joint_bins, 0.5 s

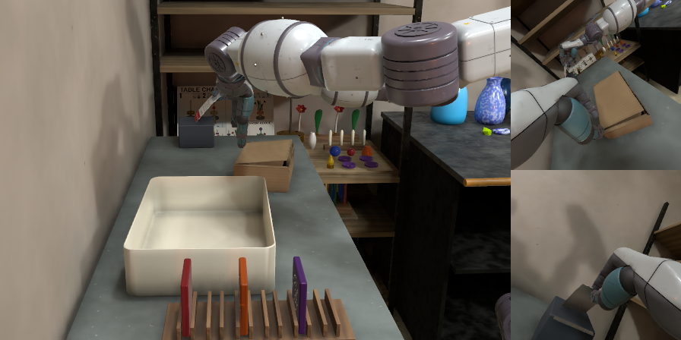R joints 47 43 -24 75 12 -3 37, 936 -459 161, 81 7 -58, 58 5 81, 0, tips 22 49 152, 25 64 154, 9 55 80. L joints 91 24 -80 69 104 -61 -49, 810 -28 138, 0 -2 -100, -10 100 -2, 8, tips 22 -38 153, 23 -79 155, 9 -54 93. Torso joints 526. Base. Camera 650 1312 504, 9 -94 -32, -100 -10 1

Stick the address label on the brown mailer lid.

93 104 173 182 102 82 126 1 128 128 128 128 128 128 128 128 128 128 128 128 127 128 128 128 18 128 128 128 128 128 128 128 128 128 128 128 128 128
